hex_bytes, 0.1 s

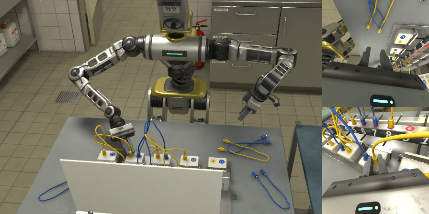R -177 1175 1356, 40 46 -79, -89 -1 -46, 15. L 310 1037 1412, -45 88 15, -33 0 -94, 28. Base. Camera 1240, -2 57 82, 100 4 0

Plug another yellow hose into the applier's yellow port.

7E97FF80B800800800FFC800800800800800800BF0800800800
